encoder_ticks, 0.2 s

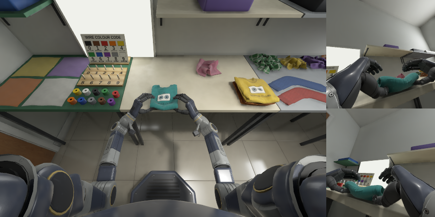R joints 53 7 -53 69 132 -57 -101, 525 -70 807, 51 82 -27, 47 0 88, 53, tips 15 13 124, 21 81 125, 4 81 125, -13 81 122, -28 84 109. L joints 26 6 -24 68 128 -58 -100, 530 63 807, 51 -82 -27, -47 0 -88, 52, tips 15 -14 124, 21 -80 125, 4 -81 125, -13 -82 122, -27 -83 109. Torso joints 505. Base. Head 0 55. Camera 105 0 1355, 57 0 -82, 0 -100 0
2646,2131,1450,2832,3548,1403,896,53,15,13,124,21,81,125,4,81,125,-13,81,122,-28,84,109,2346,2119,1780,2817,3501,1386,905,52,15,-14,124,21,-80,125,4,-81,125,-13,-82,122,-27,-83,109,505,0,0,2048,2049,2672

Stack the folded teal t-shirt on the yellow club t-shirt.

2647,2129,1450,2831,3547,1401,896,53,15,13,124,21,80,125,4,80,125,-13,81,122,-28,83,109,2346,2119,1780,2816,3502,1385,904,54,15,-12,124,21,-81,125,4,-81,125,-13,-81,122,-27,-83,109,505,0,0,2048,2049,2672
